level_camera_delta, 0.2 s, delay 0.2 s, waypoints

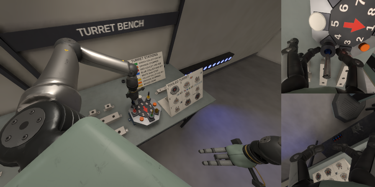R 393 550 49, -6 100 0, -100 -6 3, 18, tips 0 -19 129, 23 102 129, 0 17 131, -23 102 129. L -55 628 431, -1 100 2, 49 2 -87, 38, tips 0 29 145, 23 -84 143, 0 -27 147, -23 -79 145. Base. Head 32 50. Camera 752, 0 77 64, 100 0 0

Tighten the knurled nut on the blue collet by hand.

R500500500500499499501t500500500i500500500m500501500r500500500 L500500500500428500506t500503500i500501500m500496500r500499500 B500500501 E496500
